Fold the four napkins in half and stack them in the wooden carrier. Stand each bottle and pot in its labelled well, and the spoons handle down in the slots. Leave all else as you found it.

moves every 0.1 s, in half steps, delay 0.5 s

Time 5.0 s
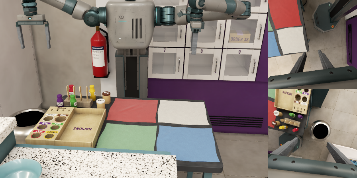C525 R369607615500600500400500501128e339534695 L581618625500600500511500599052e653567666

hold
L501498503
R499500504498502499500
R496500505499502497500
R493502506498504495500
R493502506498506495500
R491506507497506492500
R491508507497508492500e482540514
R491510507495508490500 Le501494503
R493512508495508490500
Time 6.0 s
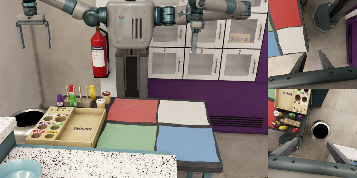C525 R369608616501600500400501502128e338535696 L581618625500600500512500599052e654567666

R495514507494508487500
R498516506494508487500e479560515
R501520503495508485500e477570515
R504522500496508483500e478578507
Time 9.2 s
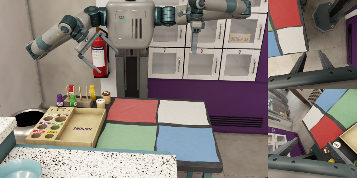C525 R471618591565574517441563450128e369611625 L581618625500600500511500599052e654566666

R603486566480466518500e618410456
R592492566479468520500e618408467
R580498563479470520500e610414476
R571502560479472520500e606412486
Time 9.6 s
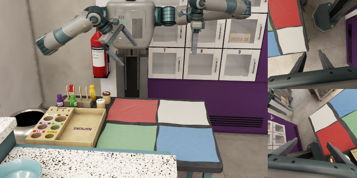C525 R496612598555580524452554431128e389599609 L582618625500600500512500599052e654566666

R562508556479474520500e604418493
R553512553479476520500e599424500
R545514550479478520500e597430505
R536516544481480521500e586434510
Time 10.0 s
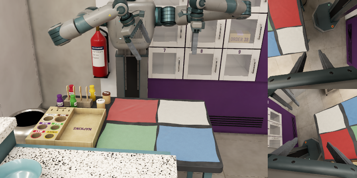C525 R515610609541588525462541417128e409583601 L582618625500600500512500599052e654567666

R532516540482482519500e580436514
R526516534483484517500e573444516
R521516530485486516500e566450517
R515516523486488514500e560460517
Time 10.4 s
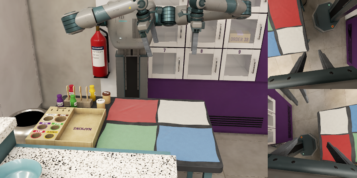C525 R527611618526594520472527408128e427569599 L582618625500600500511500599052e654566666

R512516520487490512500e551462518
R509512516489492511500e545470516
R505510515489494511500e540476513
R504508512493494508500e532480512
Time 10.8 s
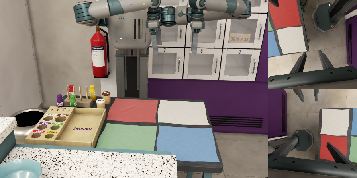C525 R533614625513598511480514403128e441557601 L582618625500600500511500599052e653566666

R501506509493496506500e524486509
R500504506
hold
hold
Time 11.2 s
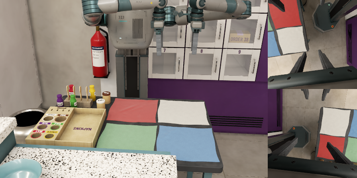C525 R536617628505600504486505401128e450550604 L582618625500600500512500599052e653566666

hold
hold
hold
R498498506
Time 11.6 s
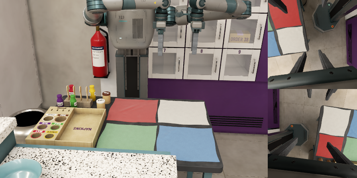C525 R536618629500600501488501401128e454547606 L582618625500600500512500599052e653566666

hold
R496496505
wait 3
B501500500
B507501500
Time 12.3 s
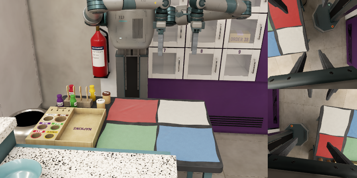C525 R536618630500600500488500401128e455547606 L582618625500600500512500599052e653566666

B518502500
B530502500
B540503499
B548504499
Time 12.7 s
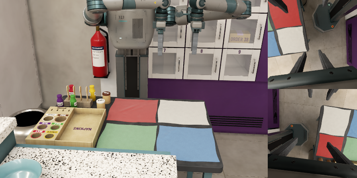C525 R536618630500600500488500401128e454547606 L582618625500600500512500599052e653566666

B551505499
B551504500
B547504500
B541503500
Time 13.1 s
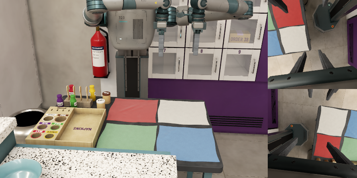C525 R537618622500600500488500401128e455547599 L582618617500600500512500599052e654566659

B532503499
B521502499
B509501499
hold
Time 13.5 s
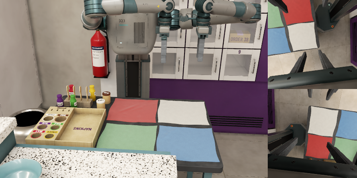C525 R538618598500600501488501401128e456547578 L584618593500600500512500599052e655566638

hold
hold
hold
hold
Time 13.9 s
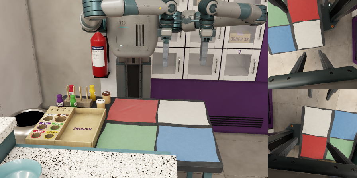C525 R539618586500600501488501401128e457547563 L584618581500600500512499599052e656566623

hold
hold
hold
hold
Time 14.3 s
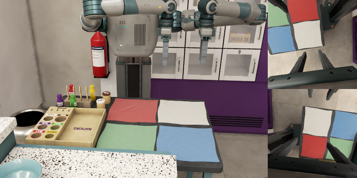C525 R539618588500600500488500401128e457547563 L584618583500600500512500599052e656566623

hold
hold
R498508499500498500460 L497508501
R498522499500498500460 L498520499500498500500
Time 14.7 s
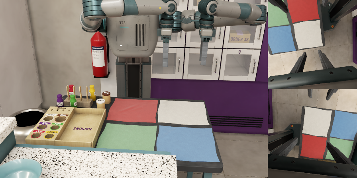C525 R539618587500600500488501401128e457547563 L584618582500600500512500599052e656566622

R499542497500498500460 L499542497
R500562494500500500460 L500560494
R502582490500500500462 L502582490
R503596486 L503596486
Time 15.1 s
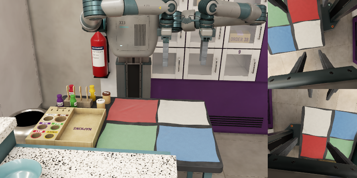C525 R539618587500600500488500401128e457547563 L584618582500600500512500599052e656566623

R503608486 L501606486
R504610484e513566488 L501610486e499534497
R503612486498500499500 L501610486
R503610486 L501610486
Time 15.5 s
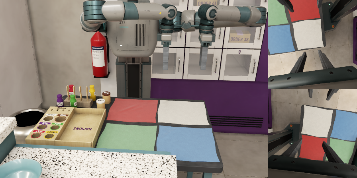C525 R539626586500600501489501401074e457551562 L584626581500600500511500599052e657569623

R502612488 L501610487
R502612488 L500612489
R502612490 L501612492
R500610494 L500610494
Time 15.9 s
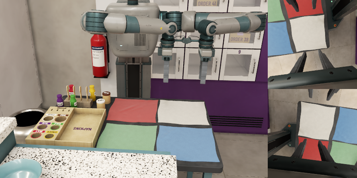C525 R540644583500600501489501401050e459562560 L585644578500600501511499599052e657575622

R499600497e512564502 L499598497e492528482
R500586500 L500586500e491526484
R499564502 L499564502
R499546504 L499546502
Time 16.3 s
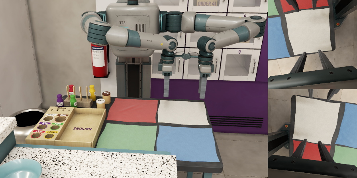C525 R541663581500600500489500401050e461574558 L585663575500600501511499599052e656581620

L497524501
R497510501
L497500501
hold
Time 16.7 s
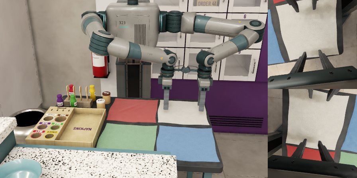C525 R541680580500600500489500401050e463585558 L586680575500600500511500599052e655586617

hold
hold
hold
L497496501
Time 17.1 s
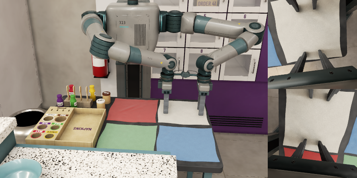C525 R541684580500600500489500401050e463589559 L586684575500600500511500599052e654589616

L496496500
hold
hold
R500498500
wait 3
R497500503 L497500501
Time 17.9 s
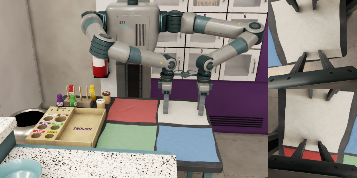C525 R541684580500600500489500401050e463589559 L585684575500600500511500599052e654589616

R497502503 L497502501
R497504501 L499504502
R497506501 L499504502
L499506502500500500497
L499506502500500500496
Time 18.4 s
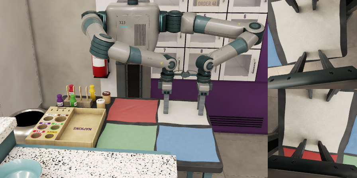C525 R541684579500600500489500401050e463589559 L585684575500600500511500599052e654589615

R497504501 L499504502
hold
hold
L499502502
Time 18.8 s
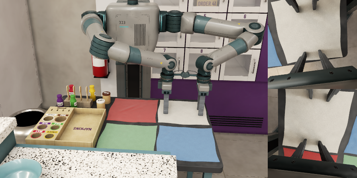C525 R541684580500600500489500401050e463589559 L585684574500600500511500599051e654589615

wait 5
R497504501500500500493 L499504502500500500495
hold
hold
L499502502
R497504501500500500493 L499502502500500500493
hold
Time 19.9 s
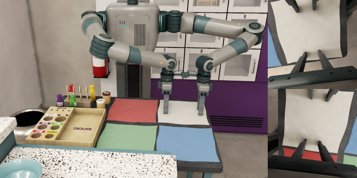C525 R541684580500600500489500401050e463589559 L585684575500600500511500599049e654589615

L499504502
hold
R497504501500500500493 L499504502500500500493
L499502502
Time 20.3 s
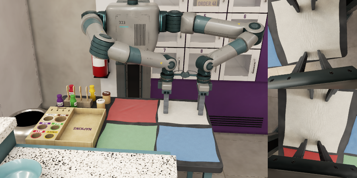C525 R541684579500600500489500401037e463589559 L585684575500600500511500599038e654589615

hold
L499504502
R499504502500500500493 L499504502500500500493
hold
hold
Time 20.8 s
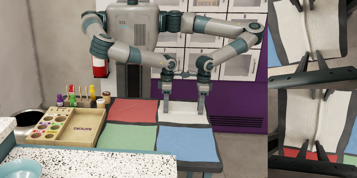C525 R541684579500600500489500401031e463589559 L585684575500600500511500599032e654589615

hold
R497504501500500500493 L499502504500500500493
hold
L499504504
hold
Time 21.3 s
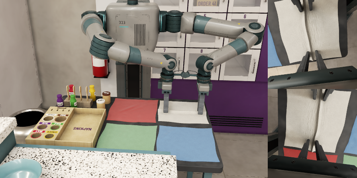C525 R541684579500600500489500401025e463589559 L585684574500600500511500599025e654589616

R497502501500500500494 L499504504501500498494
hold
R497504503
hold
R499504504500500500495 L500504504500500500495
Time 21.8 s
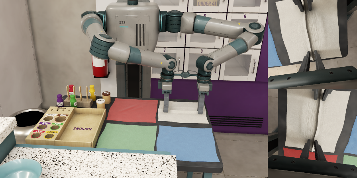C525 R541684579500600500489500401018e463589559 L585684574499600500511501599019e654589616

hold
R499504504
hold
L499504504503500499495
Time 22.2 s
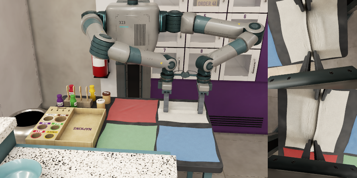C525 R541684579500600500489500401013e463589559 L585684574500600499511501599013e654589615

hold
hold
hold
hold
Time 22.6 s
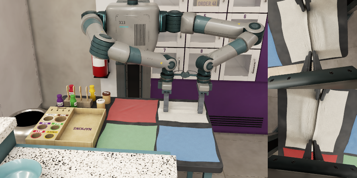C525 R541684579500600500489500401007e463589559 L585684574500600499511501599006e654589616

R499502504
hold
R499504504
hold
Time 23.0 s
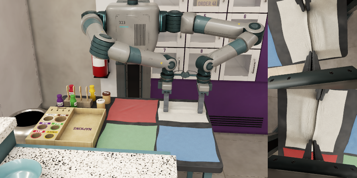C525 R541684579500600500489500401007e463589559 L585684574500600500511500599002e654589615

L499502504
hold
L499504504
hold
R499502504
hold
R499504504
hold
hold
hold
hold
hold
hold
hold
R499502504
hold
R499504504
L499502504
hold
L499504504
hold
hold
R499502504
hold
R499504504
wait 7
R499502504
hold
R499504504
L499502504
hold
L499504504
hold
R499502504
hold
R499504504
hold
hold
hold
hold
hold
R497500503 L500498504
R497494503500500500518 L500494504500500500523
R496492505 L500492504
R496490505500500500540 L499490504500502500528
R497490507500500500525 L498488506
R499490508500500500512 L499488508500500500510
R501492513 L499490513
R501494515 L501494515
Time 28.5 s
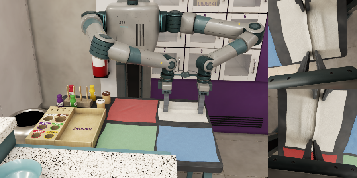C525 R541684579500600500489500401023e463589559 L586684574500600500511500599025e654589616

R501496515 L501496515
R499496513 L501498513
hold
hold
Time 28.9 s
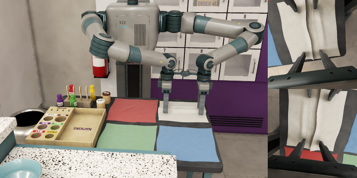C525 R541683580500600500489500401060e463588559 L586683575500600500512500599060e655589616

hold
hold
R497504501500500500492 L497502501500500500492
R499508502 L497506501
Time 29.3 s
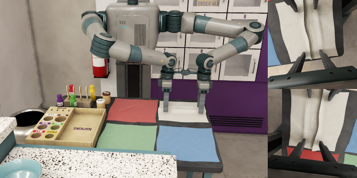C525 R541682582500600500489500401060e464588559 L586682577500600500511500599060e655589618

R499512502 L497508501
R499510502 L497508501
hold
hold
hold
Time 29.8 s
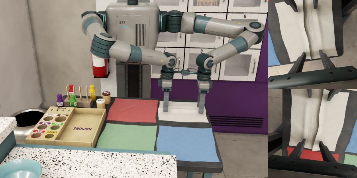C525 R541682582500600500489500401060e464588559 L586682577500600500511500599052e655589618

hold
R497500501 L499500502
R497502501 L499502502
R497506501 L497504501
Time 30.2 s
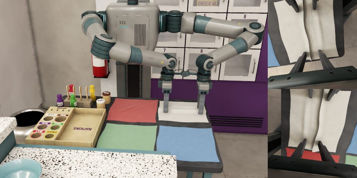C525 R541684582500600500489500401052e464590559 L586684577500600500511500599052e655589618

R497508501 L497504501
L497504501
hold
R499506502
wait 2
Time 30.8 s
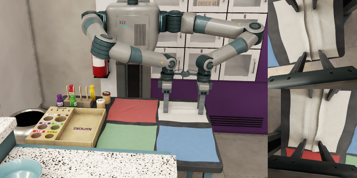C525 R541684582500600500489500401052e464590559 L586684577500600500511500599052e655590618

hold
R497504501501500498495 L497504501500500500494
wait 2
R497506503500500500500
R497506503500500500495 L497504503499500502494
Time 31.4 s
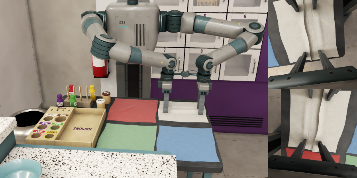C525 R541684582500600500489500401052e464590559 L586684577500600500511500599052e655590617

hold
hold
hold
R499506504500500500493 L497502501500500500495
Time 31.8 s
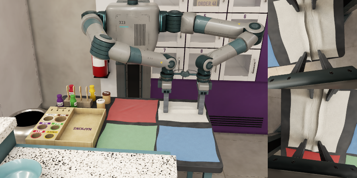C525 R541684582501600500489500401047e464590559 L586684577500600500511500599047e655590617

hold
L497504501
R497504501
R497506501500500500495 L497504501500500500494
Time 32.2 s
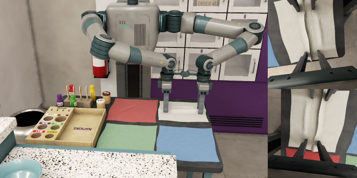C525 R541684582501600500489500401043e464590559 L586684577500600500511500599042e655590618

hold
L499504502
hold
R497506501500500500494 L499504502499500502495
hold
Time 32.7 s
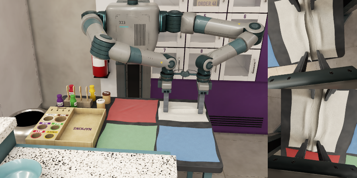C525 R541684582500600500489500401037e464590559 L586684577500600500511500599037e655590617

hold
hold
R497506503500500500494 L497504501500500500494
hold
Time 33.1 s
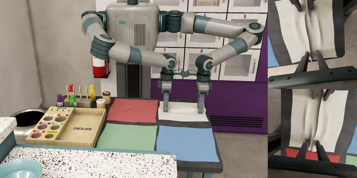C525 R541684582500600500489500401028e464590559 L586684577500600500511500599028e655590617

hold
hold
R499506504500500500494 L499504502498500499494
hold
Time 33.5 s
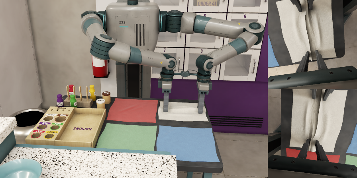C525 R541684582500600500489500401022e464590559 L586684577500600500511500599023e655590618

hold
hold
R497506501500500500491 L499504502500500500491
hold
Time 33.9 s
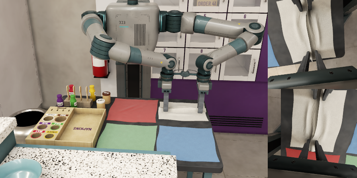C525 R541684582500600500489500401018e464590559 L586684577500600500511500599017e655590618

R496506500500500500497 L499504502500500500497
hold
R496506500500500500495
hold
